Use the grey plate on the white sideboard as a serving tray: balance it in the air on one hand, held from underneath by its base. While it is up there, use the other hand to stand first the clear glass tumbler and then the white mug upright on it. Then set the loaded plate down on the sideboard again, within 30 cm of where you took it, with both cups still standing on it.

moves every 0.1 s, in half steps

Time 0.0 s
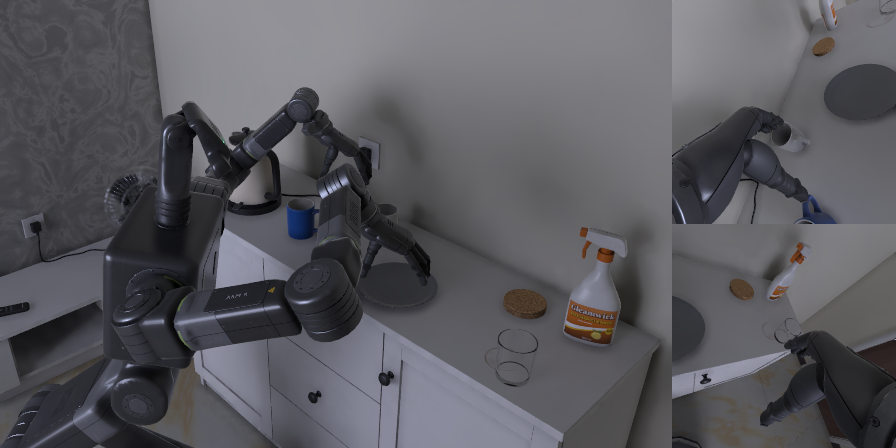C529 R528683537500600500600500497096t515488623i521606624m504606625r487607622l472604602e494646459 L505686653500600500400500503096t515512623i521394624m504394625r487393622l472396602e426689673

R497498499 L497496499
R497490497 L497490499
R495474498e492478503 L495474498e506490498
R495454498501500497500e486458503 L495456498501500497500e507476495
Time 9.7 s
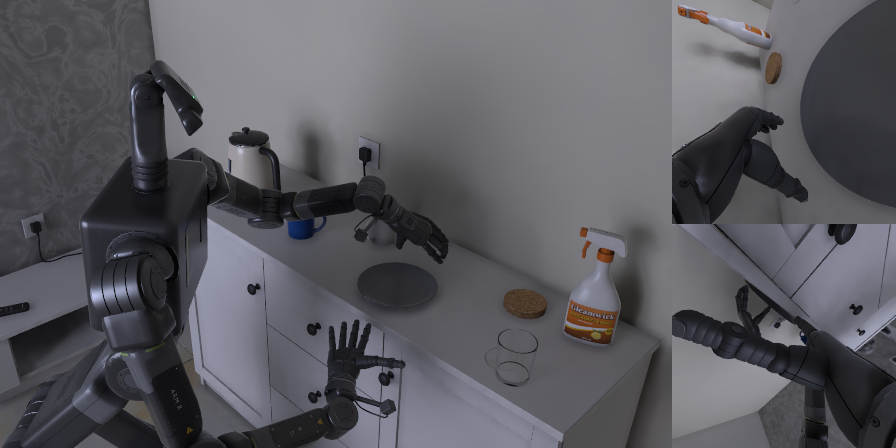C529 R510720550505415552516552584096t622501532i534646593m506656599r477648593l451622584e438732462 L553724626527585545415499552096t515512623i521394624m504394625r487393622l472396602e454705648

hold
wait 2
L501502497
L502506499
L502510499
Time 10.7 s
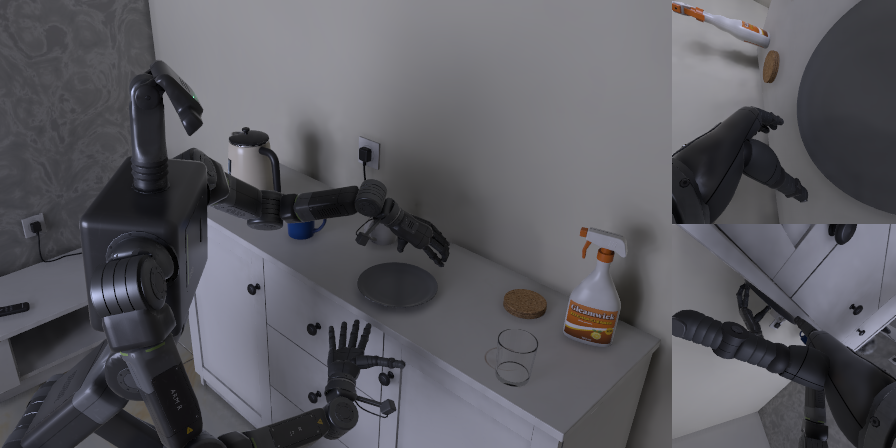C529 R510720550505415553516553584096t622501532i534646593m506656599r477648593l451622584e438732462 L555727626527585544415500552096t515512623i521394624m504394625r487393622l472396602e453706647

L501510497
L499510498
L497510499
L497508499
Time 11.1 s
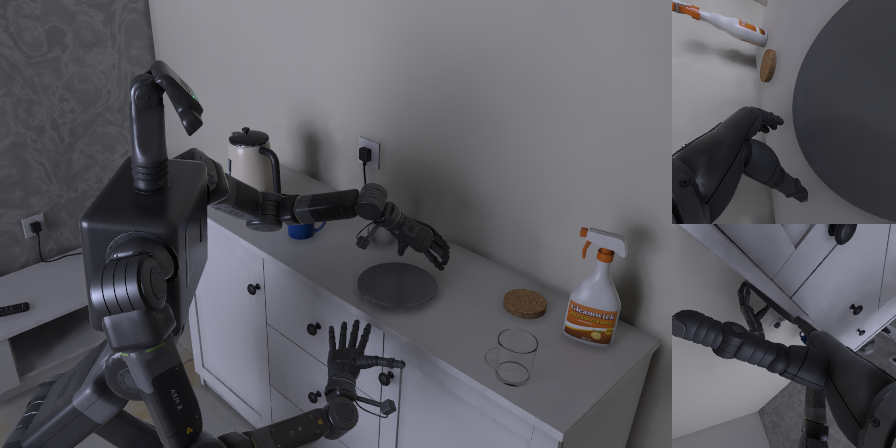C529 R510720550505415553516553584096t622501532i534646593m506656599r477648593l451622584e438732462 L555730626527585544415500552096t515512623i521394624m504394625r487393622l472396602e453706647

L499510498
L499510498
L499510498
L499508498
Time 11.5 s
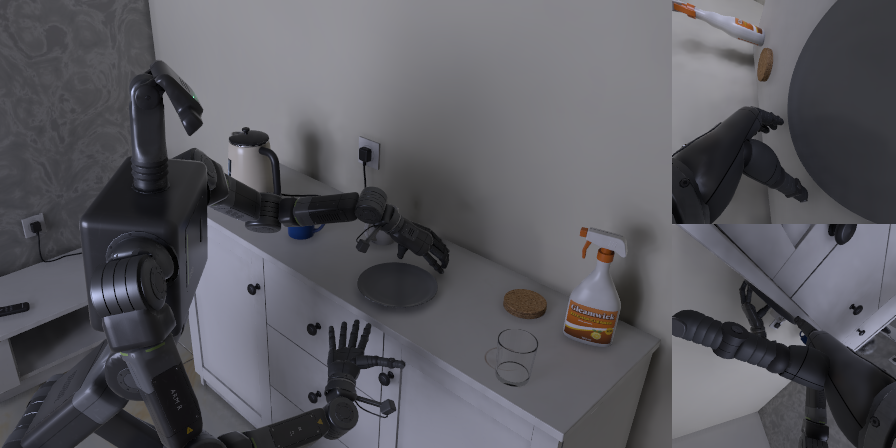C529 R510720550505415553516553584096t622501532i534646593m506656599r477648593l451622584e438732462 L555732626527585545415499552096t515512623i521394624m504394625r487393622l472396602e452707646

L499510498
L499510498
L497510499
L497508499
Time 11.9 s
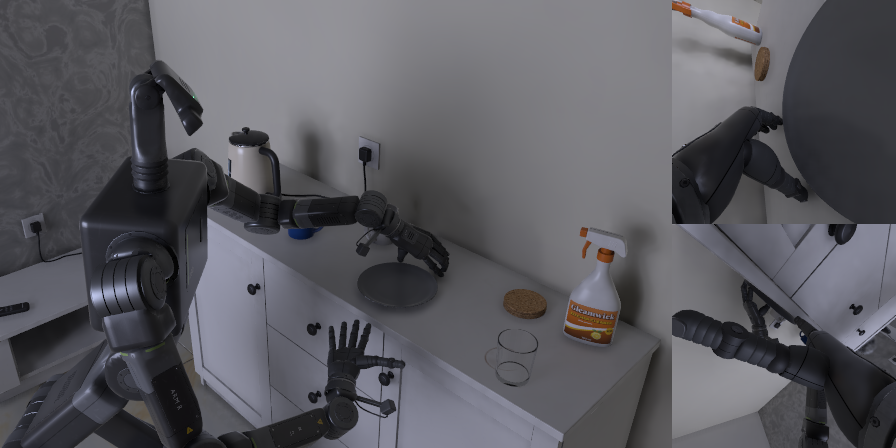C529 R510720550505415553516553584096t622501532i534646593m506656599r477648593l451622584e438732462 L555735626527585545415500552096t515512623i521394624m504394625r487393622l472396602e452708646

L499510498
L499498498
hold
hold
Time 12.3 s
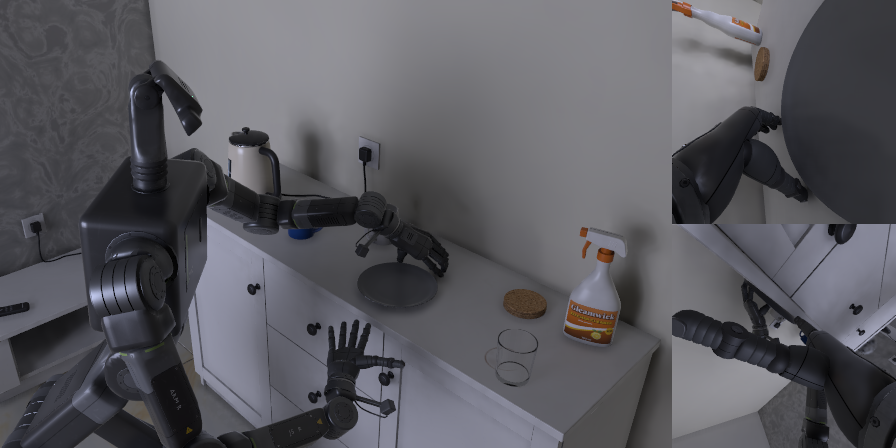C529 R510720550505415553516553584096t622501532i534646593m506656599r477648593l451622584e438732462 L555735626527585544415500552096t515512623i520394624m504394625r487393622l472396602e451708646

Li501500500
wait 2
Li501501500
R502500499 L495496493
R503500503 L492494488500502500500
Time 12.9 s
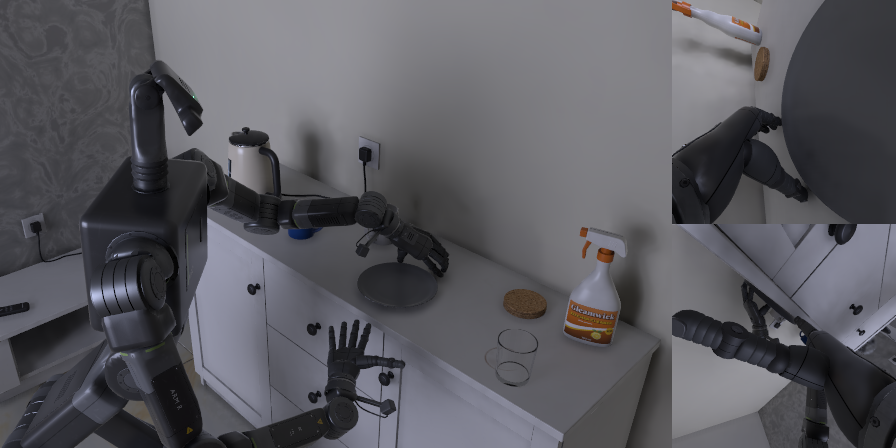C529 R510721550505415553516553584096t622501532i534646593m506656599r477648593l451622584e438732462 L555735626527585544415500552096t515512623i521396625m504394625r487393622l472396602e451708646

R506502506 L485492476
R510502509 L478490463502502499500i501496499
R509502507 L470492445502504499500i501495498
R503500503501500502500 L466494434500506500500
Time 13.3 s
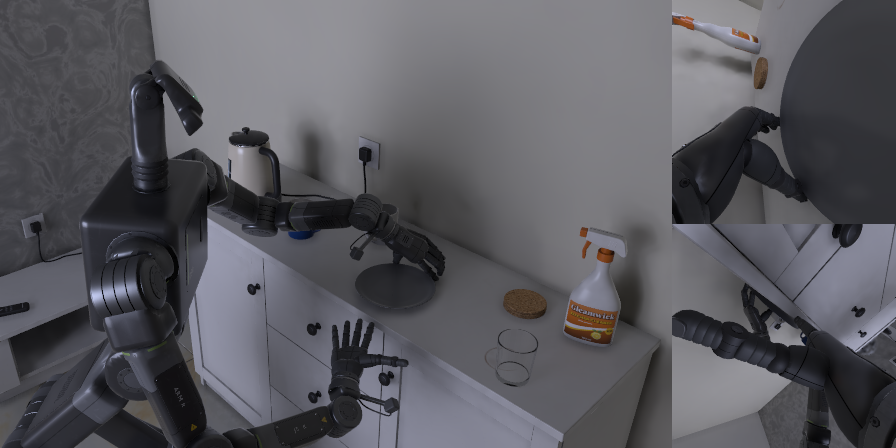C529 R512721552504415552516552584096t622501532i534646593m506656599r477648593l451622584e440732465 L551734619528585544416500554096t515512623i521396625m504394625r487393622l472396602e450710645

L460494425500506500500i500497499
L457496420500508500500i500496499
L456498418500508500500t501500500
R499500498 L457498422500508500500
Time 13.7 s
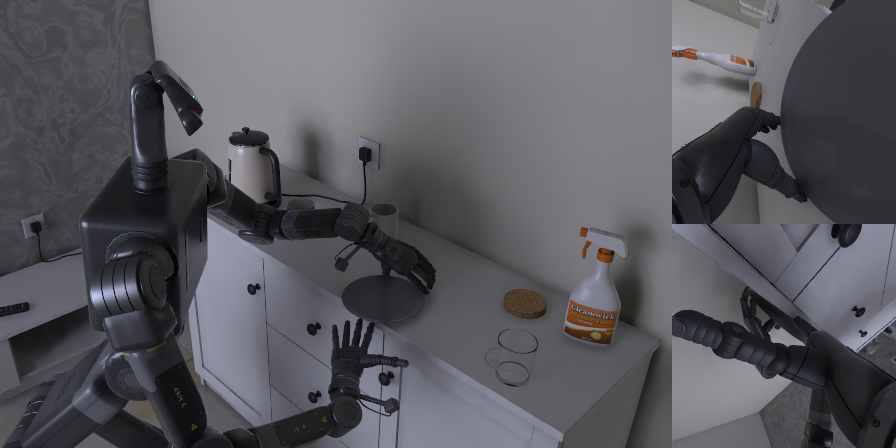C529 R512721552505415552515552584096t622501532i534646593m506656599r477648593l451622584e440732465 L542733603531585543419500558096t514512623i521395624m504394625r487393622l472396602e449714641

L459498426500510500500
L460498429500512500500
L461498439500510500500
L465498449500506500500
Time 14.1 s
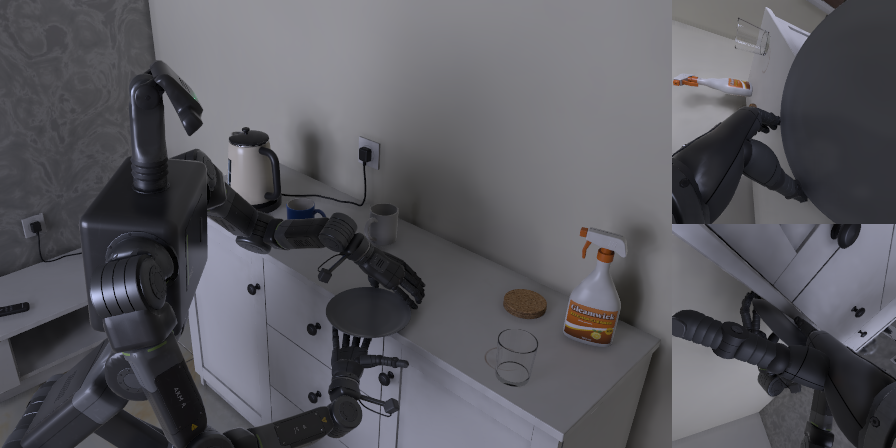C529 R512722552505415552515552584096t622501532i534646593m506656599r477648593l451622584e440732465 L534733589534585540423500564096t515512623i521395624m504394625r487393622l472396602e448717637

L467498456
L468500458
L469500460t502500500
L470500464
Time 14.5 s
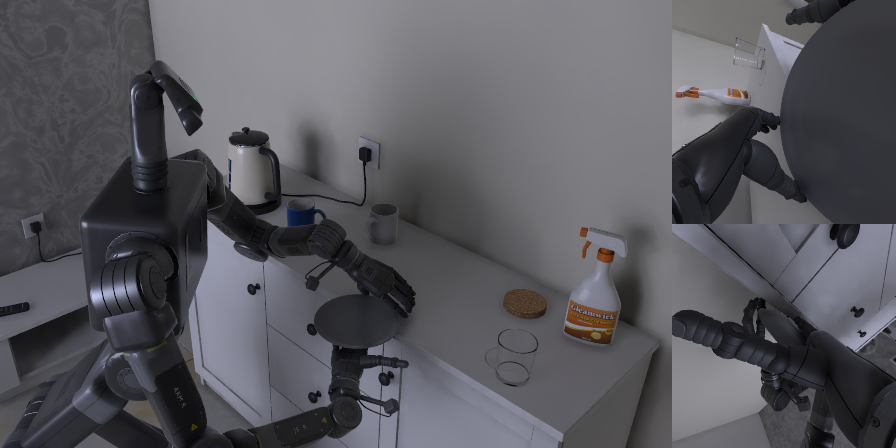C529 R512722552505415553515553584096t622501532i534646593m506656599r477648593l451623583e440732465 L528733581534585540424500565096t514512623i521395624m504394625r487393622l472396602e448720633

L478498474
L485498482t503499500i500499500
hold
hold
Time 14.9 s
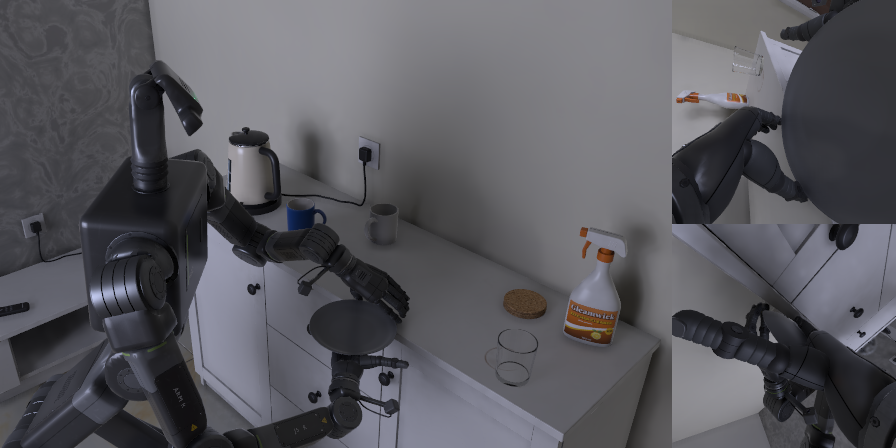C529 R512722552505415553515553583096t622501532i534647592m506656599r477648593l451623583e440732464 L525733577534585540424500565096t515512623i521394624m504394625r487393622l472396602e447722631

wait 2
Lt502499500
Lt502498500
Lt502497501
Lt504498501
Lt503497501
hold
Lt502498500i500501500
hold
